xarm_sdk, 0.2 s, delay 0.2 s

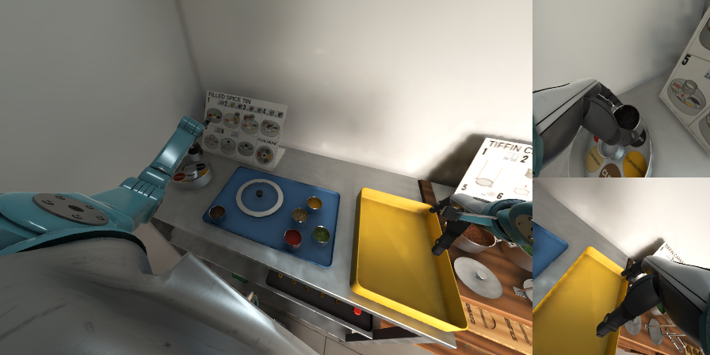R 488 -179 224, 0 0 -100, 100 0 0, 96, tips 15 -12 123, 21 106 124, 4 106 125. L 469 668 103, 33 8 -94, 24 -97 0, 35, tips 15 -12 124, 15 -79 125, 6 -45 63. Base. Head 33 46. Camera 109 44 600, 58 38 -72, 54 -84 0
right.set_servo_cartesian([488.4, -179.2, 224.0, -180.0, 0.0, 90.0])
right.set_gripper_position(850)
right.move_thumb(15.0, -12.0, 123.1)
right.move_index(21.2, 105.6, 124.3)
right.move_middle(4.0, 106.3, 125.3)
left.set_servo_cartesian([469.4, 667.8, 102.7, 180.0, -20.1, 13.8])
left.set_gripper_position(312)
left.move_thumb(15.3, -11.5, 124.1)
left.move_index(14.8, -78.8, 125.4)
left.move_middle(6.0, -44.6, 63.0)
base.move(0.0, 0.0, 0.0)
head.move(33.0, 46.3)

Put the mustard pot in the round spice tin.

right.set_servo_cartesian([488.4, -179.3, 224.0, -180.0, 0.0, 90.0])
left.set_servo_cartesian([468.5, 667.3, 86.1, 179.8, -19.6, 13.8])
left.set_gripper_position(178)
left.move_thumb(16.3, -26.3, 122.6)
left.move_index(16.2, -65.5, 123.6)
left.move_middle(6.0, -44.7, 62.9)
base.move(-0.2, 0.2, 0.0)
